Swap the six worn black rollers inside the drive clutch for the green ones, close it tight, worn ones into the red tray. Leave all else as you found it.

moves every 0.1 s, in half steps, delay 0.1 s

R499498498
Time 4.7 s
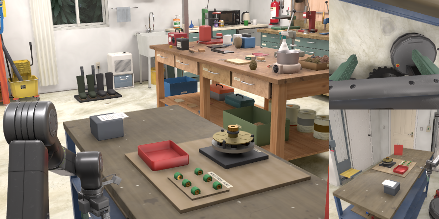C517 R440690543500600500568500427110e424575471

R499492498
R501480498e500482500
R501462498e500464500
R499452498e499456498
R499452496e499458496
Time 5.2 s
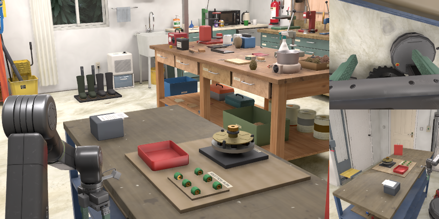C517 R440684543500600500568500427110e425571470

R501456496e499460498
R501468498e499464504
Re500478508
R499498498
hold
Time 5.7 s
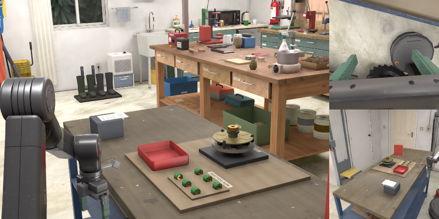C517 R440676543500600500568499427110e424561471

hold
hold
R503472495
R504442491
R505416486
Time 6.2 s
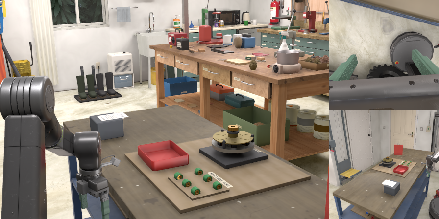C517 R440672543500600500568500427110e425561469

R506402484
R509398485
R511398485
R518400483
R528402480
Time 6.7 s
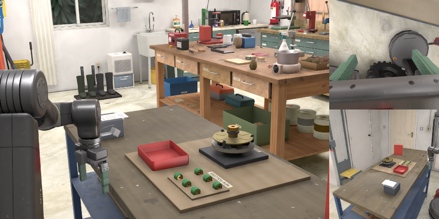C517 R443645539500600500568500427110e425554455

R540406477
R551412474
R559418472
R565424473
R574430473500500500500
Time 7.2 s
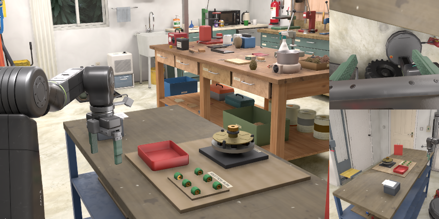C517 R456621533500600500568500427110e428551445

R577436472
R581442471
R585446470
R587452469
R589456469
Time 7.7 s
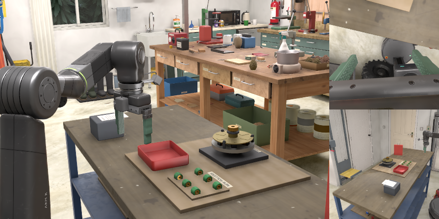C517 R478604525500600500568500427110e434551444

R588460471
R584462472
R566470477
R543480483
R520490491
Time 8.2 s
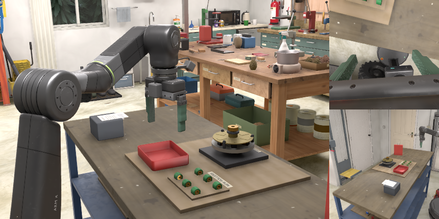C517 R500594519500600500568500427110e442553448

hold
hold
hold
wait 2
R497498497
R497496495
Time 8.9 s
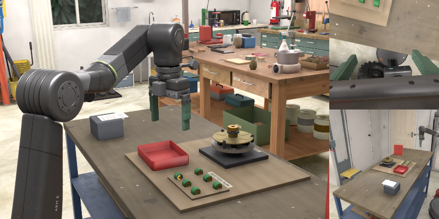C517 R502594518500600500568500427110e443554449

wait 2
R499500498
hold
B500501500
B501503500
B503507500
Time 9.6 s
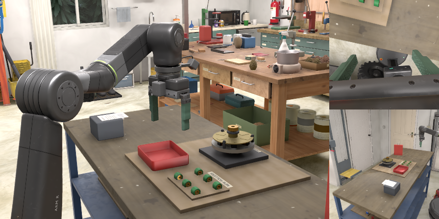C517 R501594518500600500568500427110e443553449

B504511500
B505515500
B507519500
B508522500
B509525500
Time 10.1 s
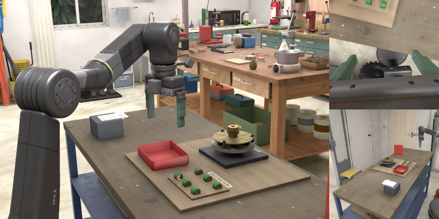C517 R498594526500600500568500427110e440553455

B510529500
B512533500
B513536500
B514539500
B514541500
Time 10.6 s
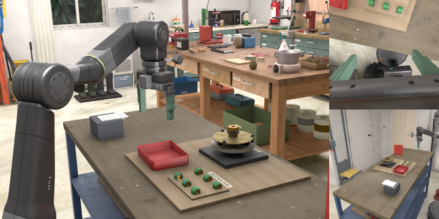C517 R491594543500600500568500427110e433553472

B516544500
B517548500
B518551500
B519553500
B520555500
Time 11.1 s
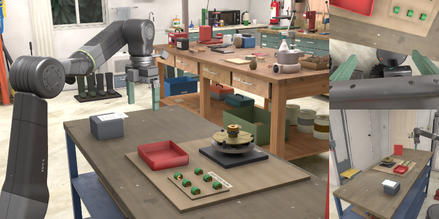C517 R480594569500600500568500427110e422553496

B520557500
B521559501
B522561501
B522563500
B523565500
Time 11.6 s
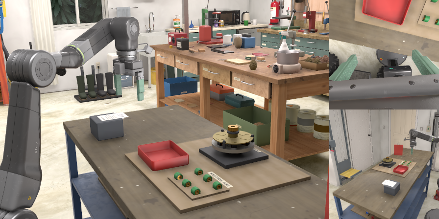C517 R466594601500600500568500427110e409553528

B524566500
B524567500
B524568500
B524569500
B525570500
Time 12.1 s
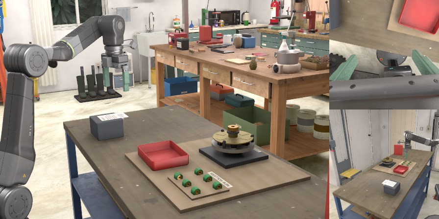C517 R450594637500600500568500427110e393553564

B525570500
B525570500
B525570500
B525570500
B525569500
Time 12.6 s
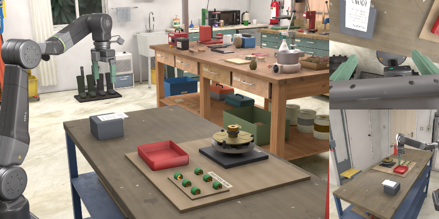C517 R433594676500600500568500427110e377553602

B524569500
B524568500
B524567500
B524565500
B523564500
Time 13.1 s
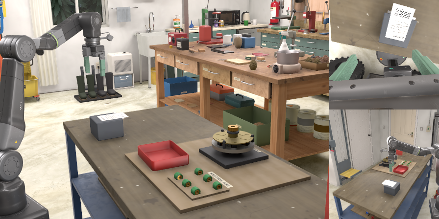C517 R417594713500600500568500427110e361553639

B522563501
B521561501
B521559500
B520557500
B520555500
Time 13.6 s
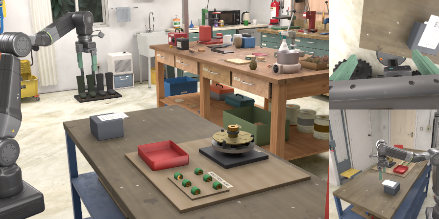C517 R403594746500600500568500427110e346553673

B519552500
B518549500
B516547500
B515544500
B515541500
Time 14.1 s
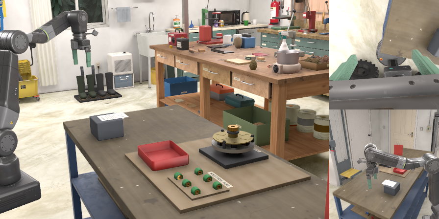C517 R391594773500600500568500427110e334553701

B514538500
B512535500
B511531500
R498498494502500499500 B510528500
R501498496 B509524500
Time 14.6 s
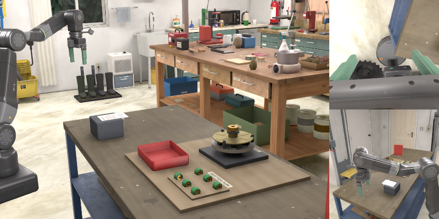C517 R383594792500600500568500427110e325553721

B508521500
B506517500
B505514500
B503510500
B502506500
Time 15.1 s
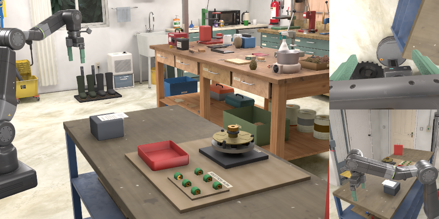C517 R378594802500600500568500427110e321553731

B501503500
B501502499
B502505496
B503509492
B504514488
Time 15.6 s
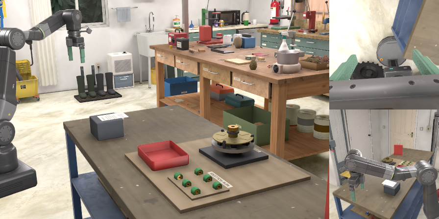C517 R379594803500600501568500426110e320553734

B506518485
B508521482
B509525479
B510529476
B511532473
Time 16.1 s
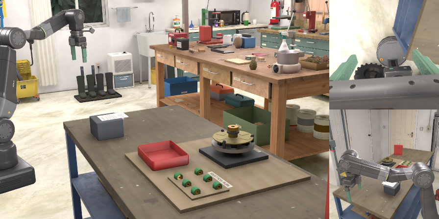C517 R381594808500600501562500422110e318553742

B512535470
B514539467
B515542464
B517545462
B518548459
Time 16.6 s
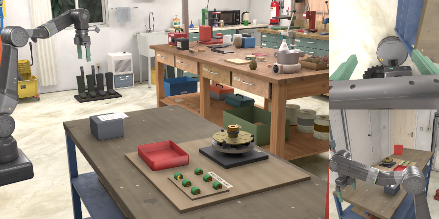C517 R387594817500600500552500415110e316553758

B519551457
B520554454
B521556452
B522558451
B522560449
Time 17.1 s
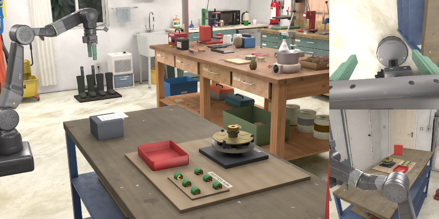C517 R397594828500600500536500407110e316553782

B523562447
B524563445
B525565444
B526566444
B526567443
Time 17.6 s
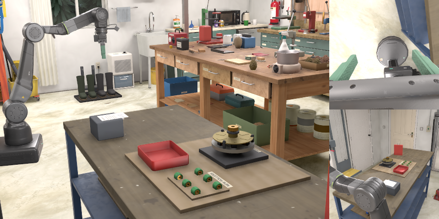C517 R411594839500600500516500401110e322553810

B526568442
B527569441
B527569441
B527569441
B526569441
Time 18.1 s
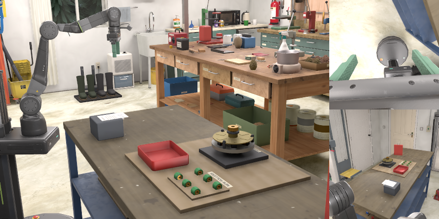C517 R428594847500600500493500400110e335553839

B526568441
B526568442
B526567443
B526566443
B525565444
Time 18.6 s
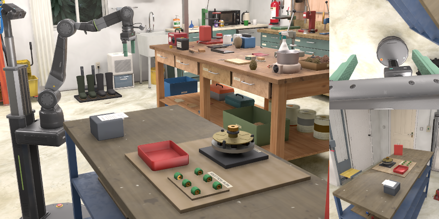C517 R446594851500600500471500404110e355553864

B524564445
B524562447
B523560449
B522558451
B521556452
